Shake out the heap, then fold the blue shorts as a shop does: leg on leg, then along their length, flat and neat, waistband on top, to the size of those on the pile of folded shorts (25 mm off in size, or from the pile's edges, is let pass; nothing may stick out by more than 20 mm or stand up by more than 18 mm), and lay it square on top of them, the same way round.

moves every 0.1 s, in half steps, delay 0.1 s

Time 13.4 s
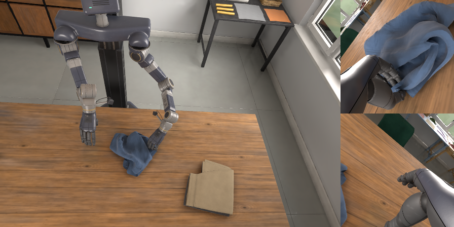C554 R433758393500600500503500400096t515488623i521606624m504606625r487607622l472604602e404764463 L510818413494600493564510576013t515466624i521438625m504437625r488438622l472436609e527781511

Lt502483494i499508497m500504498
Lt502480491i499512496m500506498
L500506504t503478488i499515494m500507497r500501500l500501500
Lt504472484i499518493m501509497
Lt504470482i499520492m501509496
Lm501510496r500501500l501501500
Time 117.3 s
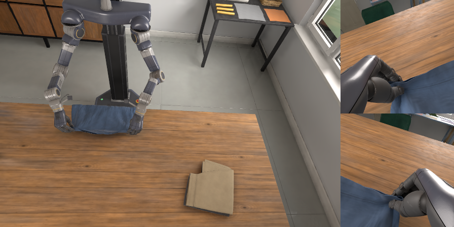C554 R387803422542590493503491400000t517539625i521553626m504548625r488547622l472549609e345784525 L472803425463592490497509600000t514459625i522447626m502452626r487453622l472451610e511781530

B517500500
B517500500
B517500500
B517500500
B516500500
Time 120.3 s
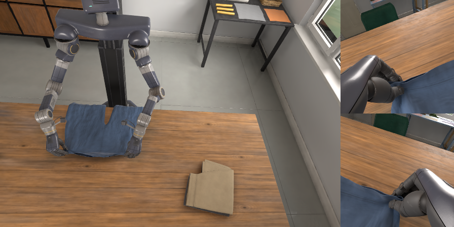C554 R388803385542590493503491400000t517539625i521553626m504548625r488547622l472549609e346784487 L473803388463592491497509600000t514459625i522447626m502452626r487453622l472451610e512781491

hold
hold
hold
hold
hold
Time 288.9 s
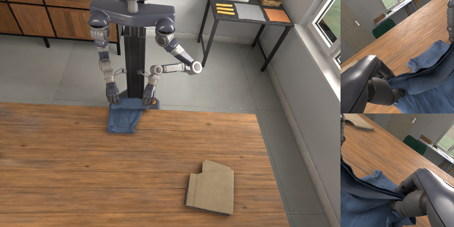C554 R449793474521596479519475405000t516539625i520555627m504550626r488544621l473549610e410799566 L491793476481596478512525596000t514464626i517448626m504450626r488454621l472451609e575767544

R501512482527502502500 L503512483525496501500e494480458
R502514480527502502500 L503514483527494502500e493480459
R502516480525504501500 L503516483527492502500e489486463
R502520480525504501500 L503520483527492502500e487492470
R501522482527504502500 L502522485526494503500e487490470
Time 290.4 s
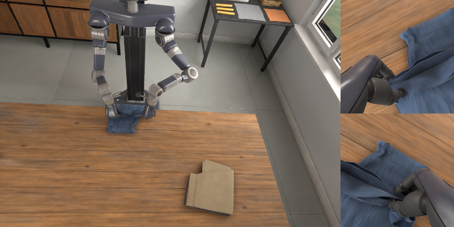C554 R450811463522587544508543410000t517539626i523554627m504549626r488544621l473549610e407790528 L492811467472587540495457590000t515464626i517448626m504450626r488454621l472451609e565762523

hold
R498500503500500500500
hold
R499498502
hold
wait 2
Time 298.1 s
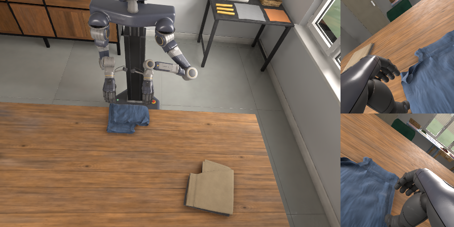C554 R441792482510597480503479402056t515511624i521582625m504582625r488582621l472585609e411799572 L491792484494597478489521597056t515489624i521418625m504418625r488417622l473415610e567769532

hold
hold
R497500501 L498500499
R495500501499500502500 L497502494499500497500
R493500500497500501500 L493504489
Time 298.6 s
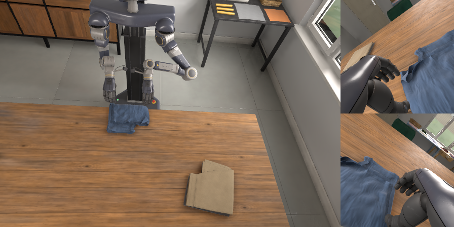C554 R441792483510597480503479402056t515511624i521582625m504582625r488582621l472585609e411799572 L491792484494597478488521597056t515489624i521418625m504418625r488417622l473415610e566769532

R491498499496500500500 L493506484498498499500
R490498501496498500500 L491508483497496498500
R488498500496498500500 L492508482497496498500
R488498500496498500500 L490510481497498498500
R488498500496498500500 L490510481497498498500
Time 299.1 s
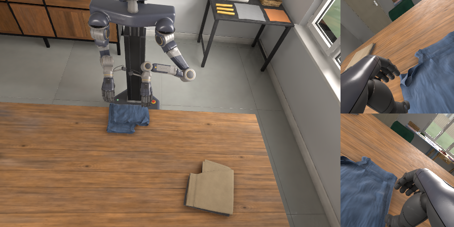C554 R439792482510597477504476403056t515511624i521582625m504582625r488582621l472585609e412798576 L489794479496597477486523596056t515489624i521418625m504418625r488417622l473415610e563770529

R488498500496498500500 L492510482497498498500
R488498500496498500500 L492510482497496498500e489498487
R488498500496498500500 L491512483497496498500e487498486
R490500501496498500500 L491512483497498498500
R490498501496498500500 L491512483497498498500
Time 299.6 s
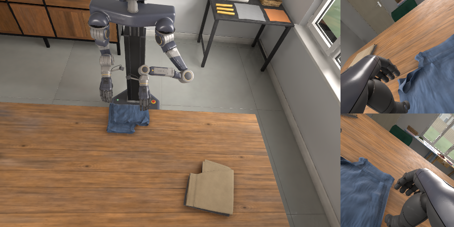C554 R436792482510596473506472404056t515511624i521582625m504582625r488582621l472585609e414797580 L487798474499596474484526595056t515489624i521418625m504418625r488417622l473415610e560771526

R490498501496498500500 L494510483
R488498500496498500500 L494510483497498498500
R491498499496498500500 L494512483497496498500
R491498499496498500500 L491512483497496498500
R490500501 L493512484497498498500
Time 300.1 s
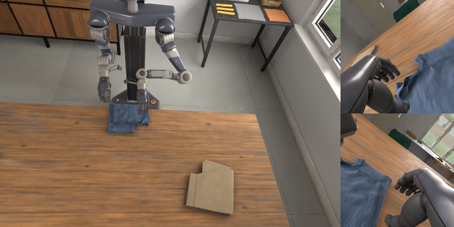C554 R433791481511595469508468405056t515511624i521582625m504582625r488582621l472585609e415796584 L485801468501596471482529594056t515489624i521418625m504418625r488417622l473415610e556772524

R488500500496498500500 L493512484497498498500
R491498499496498500500 L493514484497496498500
R491498499496498500500 L496516484497494498500
R488498500496500500500 L496516484499494497500
R488498500496500500500 L497516482499496497500e488498489
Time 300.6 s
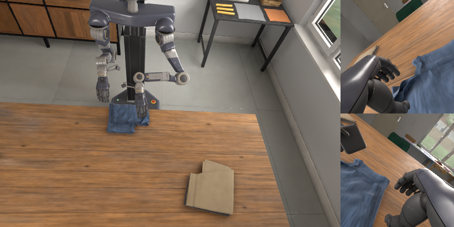C554 R430791480512593466510465407056t515511624i521582625m504582625r488582621l472585609e416795586 L484805463504595469480532593056t515489624i521418625m504418625r488417622l473415610e552773522

R488498500496498500500 L499518481498496496500e490498490
R490498501496498500500 L501516482497494498500e491502492
R493498500496500500500 L502514485498494499500
R495498501496500500500 L505512487499496497500
L507508488
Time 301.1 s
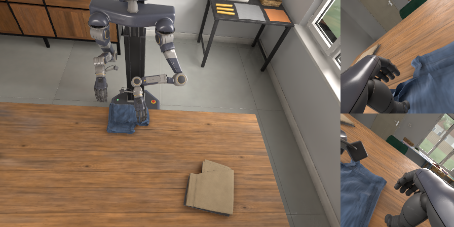C554 R428791480512592463510461408056t515511624i521582625m504582625r488582621l472585609e418795588 L484810458508594468476533591056t515489624i521418625m504418625r488417622l473415610e549773520

R499500502498500499500 L511506488498498499500
L519504488
L520502489
L524502491
L525502493
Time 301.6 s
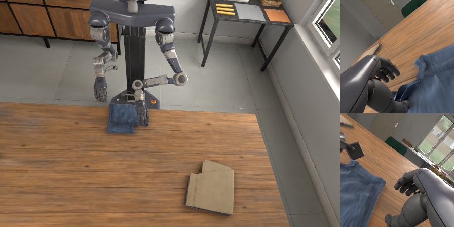C554 R427791480513591461510460409056t515511624i521582625m504582625r488582621l472585609e418794590 L488812454510594467475534591056t515489624i521418625m504418625r488417622l473415610e551773520

L524502495
L522502494
L524500495e518490506
L524500495
L522502494
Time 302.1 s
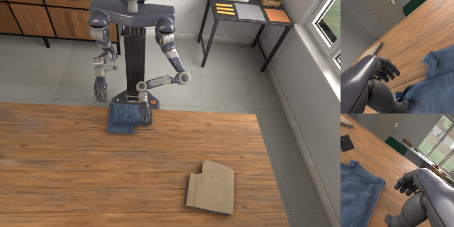C554 R427791480513591461510460409056t515511624i521582625m504582625r488582621l472585609e418794590 L494813452510594467475534591056t515489624i521418625m504418625r488417622l473415610e556772523

L523502492
L522500490
L521500487
L519502488
L518502485
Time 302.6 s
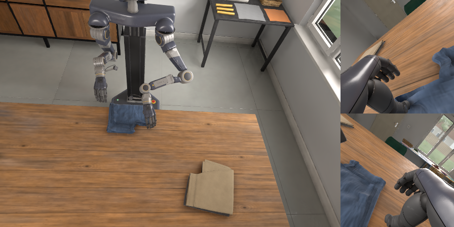C554 R427791480513591461510460409056t515511624i521582625m504582625r488582621l472585609e418794590 L500813449510594467475534591056t515489624i521418625m504418625r488417622l473415610e559771525

L514500483
L514500480
L512500479e503488490
L512500479
L511500481
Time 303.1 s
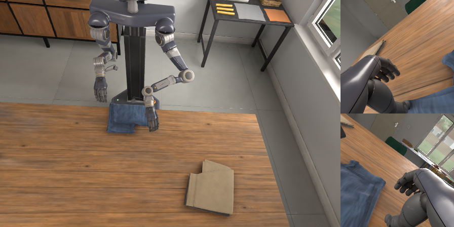C554 R427791480513591461510460409056t515511624i521582625m504582625r488582621l472585609e418794590 L504814444510594467475534591056t515489624i521418625m504418625r488417622l473415610e561769525

L513498485
L516496488
L518492489
L515488490
L514484492
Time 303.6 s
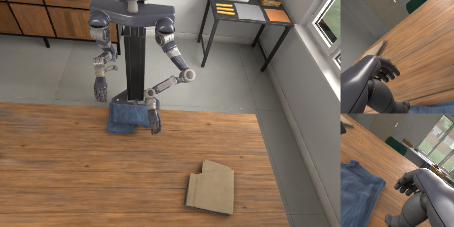C554 R428791480513591461510460409056t515511624i521582625m504582625r488582621l472585609e418794590 L508813439510594467475534591056t515489624i521418625m504418625r488417622l473415610e562767525

L516480493
L515480495
L512482495
L509484496
L505486499
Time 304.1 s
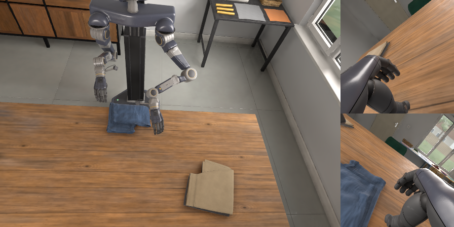C554 R428791480513591461510460409056t515511624i521582625m504582625r488582621l472585609e418794590 L512809437510594467475534591056t515489624i521418625m504418625r488417622l473415610e564765525

Le505490496
L502498501
hold
hold
L499498502
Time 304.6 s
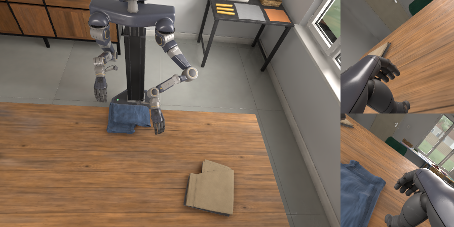C554 R428791480513591461510460409056t515511624i521582625m504582625r488582621l472585609e418794590 L514807436510594467475534591056t515489624i521418625m504418625r488417622l473415610e565763524

hold
B492500500
B479499500
B464498500
B452497499
B445497499
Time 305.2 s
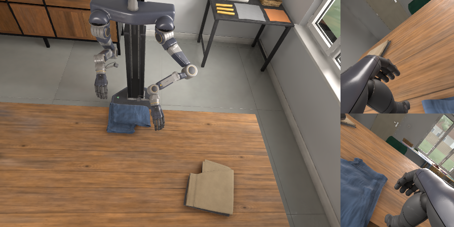C554 R427791490513591462510460409056t515511624i521582625m504582625r488582621l472585609e418794598 L513808447510594468475534591056t515489624i521418625m504418625r488417622l473415610e565763533

B442497499
B444498500
B450498500
B461498500
B474498499
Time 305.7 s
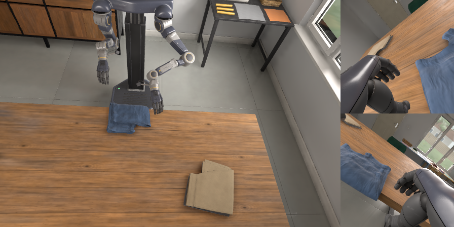C554 R424790521513591461510460409056t515511624i521582625m504582625r488582621l472585609e415794628 L510807477510594467475534591056t515489624i521418625m504418625r488417622l473415610e562763563

B488499499
hold
hold
hold
hold
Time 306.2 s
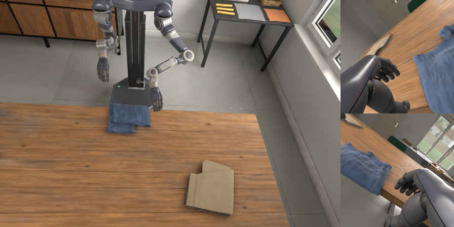C554 R423791525513591461510460409056t515511624i521582625m504582625r488582621l472585609e414794635 L509808481510594467475534591056t515489624i521418625m504418625r488417622l473415610e561763569

hold
hold
Re483502497 L500500500
Re470504496
R500500500e470502496
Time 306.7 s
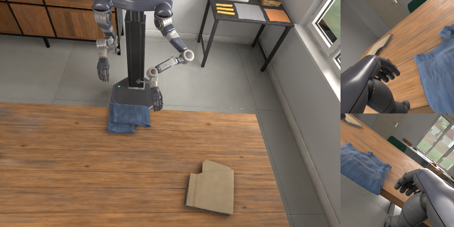C554 R423791525513591461510460409056t515511624i521582625m504582625r488582621l472585609e413794635 L509807481510594467475534591056t515489624i521418625m504418625r488417622l473415610e561763569

Re471502497
Re471500497
Re472500496
Re472500496
Re472500496
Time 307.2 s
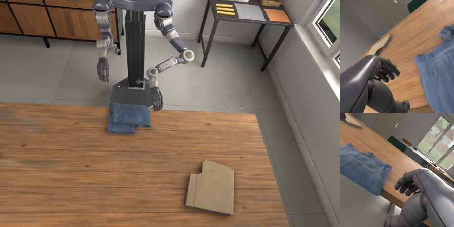C554 R423791525513591461510460409056t515511624i521582625m504582625r488582621l472585609e405795635 L509807481510594467475534591056t515489624i521418625m504418625r488417622l473415610e561763569

Re472498496
Re472498496
Re471498495
Re469498494
Re467496493
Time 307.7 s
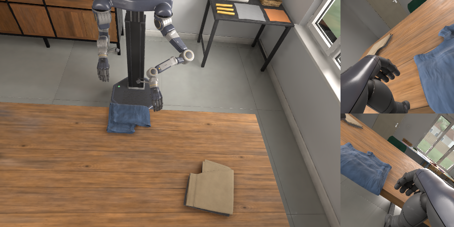C554 R423791525513591461510460409056t515511624i521582625m504582625r488582621l472585609e397794634 L509807481510594467475534591056t515489624i521418625m504418625r488417622l473415610e561763569

Re467494493
Rt500496500i500504500m500504500r500504500l500504500e466494494 Lt500504500i500496500m500496500r500496500l500496500
R502502501496502500500t500488500i500512500m500512500r500512500l501508499 L498500508496502500500t500512500i500488500m500488500r500487500l500491498
R504508500492502502500t500480500i500520500m500520500r500520500l500514496 L496500514491504499500t500520500i500480500m500480500r500480500l500486495
R506512497489504503500t500480499i500517500m500520500r500520500l500513495 L496500523487506502500t500520499i500483500m500480500l500485493
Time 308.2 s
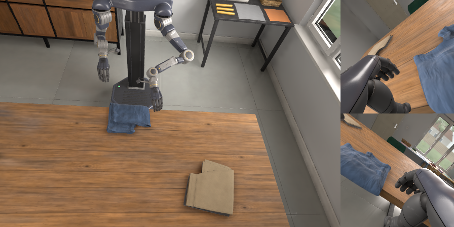C554 R424791525512590459509458410070t515505624i521589626m504589625r488590622l472591608e389792633 L509808482509593465476536590070t515496624i521410625m504411625r488410622l472408608e562764570

R511514497485506503500l499511494 L495502529483508502500r500490499
R514518496480506502500i500505499 L494502534478508501500i500496499r500494499
R515522495479506504500 L492502534476510502500
R516524493479506504500l501500500 L490504533476510502500i500497499e512520548
R516524493477506503500l501499501 L490506533476510502500e509516544
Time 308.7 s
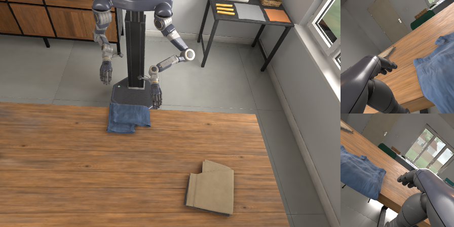C554 R427796523507583445506444417096t515488623i521605624m504606625r488606622l472604602e386789640 L507808489504585448482552583096t515512623i521395625m504394625r487394621l472396603e565770582

R516524493479506504500 L491506532476510502500
R516522493479506504500e530500515 L489506531476510502500
R515522490479506504500l499501499e530502508 L487506527477512503500
R517526491479506504500e522506499 L488508525477512503500
R516526488477506503500 L487508523477510500500
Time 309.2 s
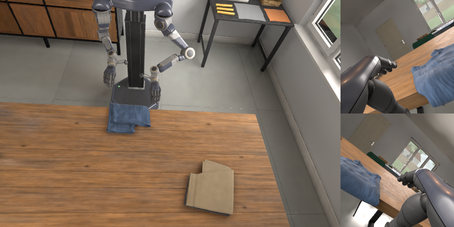C554 R431803519500571429504430429096t515488623i521606624m504606625r488606622l472603603e394789645 L504809497496571430489569571096t515512623i521394624m504394625r487393621l472396603e567774593

R518524489477504503500l500501500 L486508520477510500500
R516522488477506503500 L484508516476510502500
R516522488477508503500 L484510516476510502500
R517524487477508503500 L483510513476512502500
R517526487477508503500 L484512512477514500500
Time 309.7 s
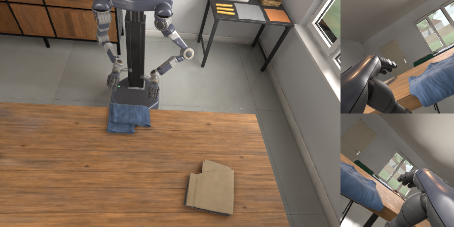C554 R436809516493554416503416445096t515488623i521606624m504606625r488606622l472605602e394792638 L499811501488553416494584554096t515512623i521394624m504394625r487393621l472396603e566776596

R518526485478510501500 L483516513478514501500
R518526485477510500500 L483520513477512503500
R518528485476510502500 L482522511476512502500
R519528483477510503500 L483524509477512500500
R518528480478512501500 L482526511478512501500
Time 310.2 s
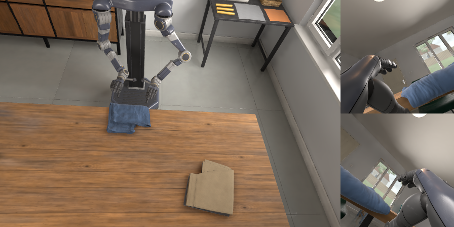C554 R441816511484534407501406465096t515488623i521606624m504606625r488606622l472604602e398797624 L495816504476534409498594535096t515512623i521394624m504394625r487393621l472396603e561778591

R517530482478510501500 L482526511478512501500
R516528484480510502500 L483526509478512501500
R515524486483508502500 L484524507481510501500
R511518488487506502500 L488518505486508501500
R507514492492506502500 L493512505491506499500
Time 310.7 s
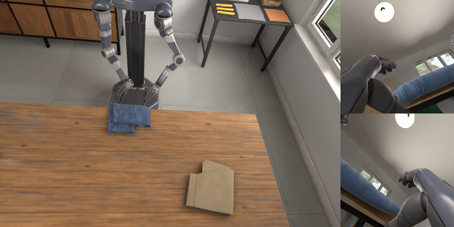C554 R445822506476516404500401484096t515488623i521606624m504606625r488606622l472604602e409799606 L490823506466515407499599517096t515512623i521394624m504394625r487393621l472396603e550784586

R502508497 L495506504
hold
R499500502500500500500 L499498502500500500500
hold
R499498502
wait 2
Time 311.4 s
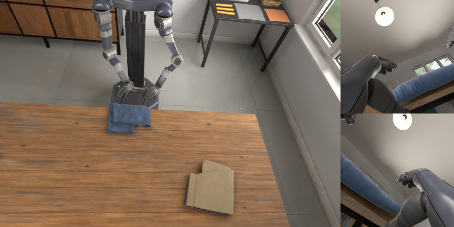C554 R446824505474513404501401486096t515488623i521606624m504606625r488606622l472604602e413799601 L489824506464513408500599514096t515512623i521394624m504394625r487393621l472396603e547786585

hold
hold
hold
R497500501 L498498499
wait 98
R499498497t500509501i500491501m500495500r500495500l500497502 L498498499t500491501i500505501m500506500r500506500l500504502
R497498494m500488500r500488500l501491504 L496498495i500512501m500512500r500512500l500508504
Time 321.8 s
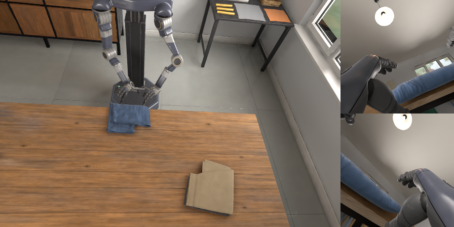C554 R445824505474513404501401486096t515488623i521606624m504606625r488606622l472604602e413799601 L489824506464513408500599514096t515512623i521394624m504394625r487393621l472396603e547785585

R494498490t500508501i500492501m500489500 L494498490t500491501i500507501l500504502
R493498484t500505500i500496500m500495500r500495500l500498501 L494498487t500495500i500505500m500506500r500506500l499503501
R492496482t500505500i500497500r500498500l500499501 L494498483t500494501m500501500
R493496480t500511501i500494501m500499500 L492498482t500489501i500505501m500501500
R493498480t500501500i500499500 L492498482t499500500i500501500
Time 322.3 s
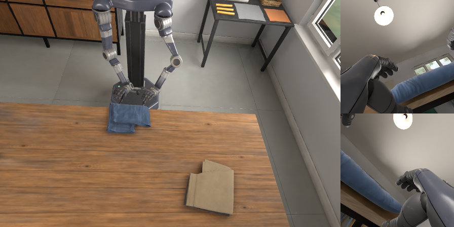C554 R444823501474513404501401486081t515499624i521595625m504596625r488596622l472598606e413799599 L488824502464513408500599514081t515501624i521404625m504405625r488405621l473407608e545786582

R492496482t500503500i500496500m500496500r500496500 L495498481t500498500i500503500m500505501r500505500l500501500
R494496483m500495500r500495500l500496502 L493498480i500502499m500505500
R493496480t500505500i500499500m500499500 L492496482i500503500
R493496480t501516500i500493501m500496500 L492496482t500497500i500501500m500501500
R495496481t500499500i500499500m500498500 L495496481t500487500i500506501m500503500
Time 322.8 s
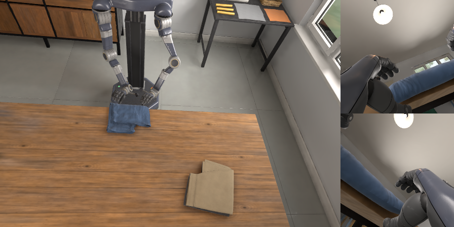C554 R443823495474513404501401486071t515505624i521590625m504591625r488590622l473593608e415798596 L486823497464513408500599514072t515496625i521409625m504410625r488410621l474412609e542785579

R497494482t500496500 L495496481t500499500i500502500m500501500
R497494485 L496496484t500491500i500506500m500503500
R497496489 L497496489t500507499i500498499m500499500e488494481
R497498494t500503500i500496500m500496500r500496500l500494501 L497496494t500499499i500502499m500504500r500505500l499501500e490490478
R498498496i500495500m500495500r500495500l500493501 Lt500498500i500504500m500505500l499502500e494492483
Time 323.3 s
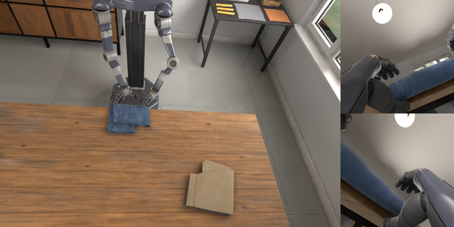C554 R442822490474513404501401486070t515505625i521589625m504589625r488590622l473592608e416797592 L485823492464513408500599514060t515489625i521414626m504412625r488410621l474412609e539784575

R498496499i500495500m500495500r500495500l500494501 L500496500r500505500l499501500
Rt500504500i500495500m500495500r500495500l500495500 L499494502t500495500i500506500m500505500r500505500l499499499
R499496502i500495500m500495500r500495500l500495500 Lt500497500i500505500m500505500r500505500l499497498
R499496502t500503500i500495500m500495500r500495500 L499496502t500497500i500505500m500505500r500505500l499497498
R499496502t500504500i500495500m500495500r500495500l500496500 L499494502t500496500i500505500m500505500r500505500l499492498
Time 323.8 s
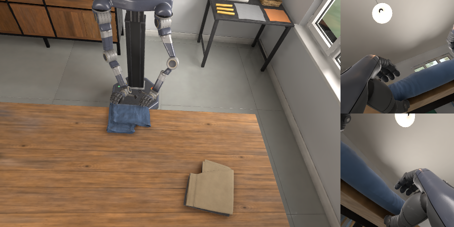C554 R442821489474513404501401486057t515510625i521582625m504582625r488583622l473582609e416797592 L485822491464513408500599514051t515486625i521420625m504419625r488418621l474418611e539783573

R499496502t500504500i500495500m500495500r500495500l500496500 Li500505500m500505500r500505500
R499496502t500504500i500495500m500495500r500495500l500496500 L499496502t500496500i500505500m500505500r500505500
R499496502t500504500i500495500m500495500r500495500l500496500 L499496502t500496500i500505500m500505500r500505500
R499496502t500505500i500495500m500495500r500495500l500496500 L500494500t500496500i500505500m500505500r500505500
R499494502t500505500i500495500m500495500r500495500l500496500 Lt500495500i500505500m500505500r500505500
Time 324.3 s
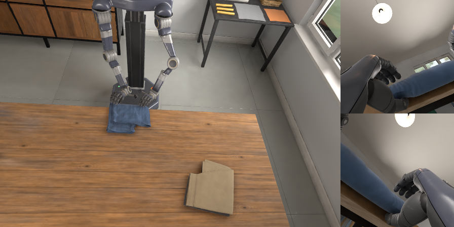C554 R441821489474513404501401486045t515515625i521574625m504575625r488575622l473576609e415797593 L484821491464513408500599514040t515482625i521427625m504427625r488425621l472410609e540783573

Rt500505500i500495500m500495500r500495500l500496500 L499494502i500505500m500505500r500505500
R500496500t500505500i500495500m500495500r500495500l500495500 Lt500495500i500505500m500505500r500504500
R500496500t500506500i500495500m500495500r500495500l500495500 L499496502t500495500i500505500m500505500r500505500
Rt500506500i500495500m500495500r500495500l500495500 Lt500495500i500505500m500505500r500504500
Rt500506500i500495500m500495500r500495500l500495500 Lt500495500i500505500m500505500r500504500
